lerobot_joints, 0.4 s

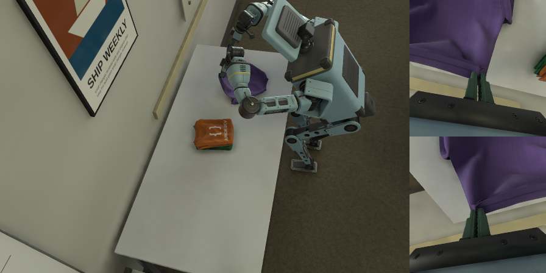R joints 135 31 -73 99 -100 96 -115, 594 -120 198, 41 8 -91, -3 100 8, 3. L joints 136 32 -74 100 80 -95 64, 592 126 197, 42 -8 -90, 5 100 -7, 5. Torso joints 249. Base. Camera 192 1450 1638, 22 -51 -83, -96 -26 -10
{"right_j1.pos": 135.3, "right_j2.pos": 31.2, "right_j3.pos": -73.5, "right_j4.pos": 99.1, "right_j5.pos": -100.1, "right_j6.pos": 95.7, "right_j7.pos": -114.6, "right_grip.pos": 3, "left_j1.pos": 135.6, "left_j2.pos": 32.5, "left_j3.pos": -74.0, "left_j4.pos": 100.2, "left_j5.pos": 80.0, "left_j6.pos": -95.0, "left_j7.pos": 64.4, "left_grip.pos": 4, "t1.pos": 248.6, "forward.pos": 0.0, "left.pos": 0.0, "turn_left.pos": 0.0}

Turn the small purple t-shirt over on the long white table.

{"right_j1.pos": 134.7, "right_j2.pos": 30.6, "right_j3.pos": -74.3, "right_j4.pos": 97.6, "right_j5.pos": -101.4, "right_j6.pos": 95.1, "right_j7.pos": -115.8, "right_grip.pos": 0, "left_j1.pos": 134.9, "left_j2.pos": 31.5, "left_j3.pos": -74.7, "left_j4.pos": 98.1, "left_j5.pos": 79.1, "left_j6.pos": -94.5, "left_j7.pos": 63.3, "left_grip.pos": 6, "t1.pos": 248.6, "forward.pos": 0.0, "left.pos": 0.0, "turn_left.pos": 0.0}
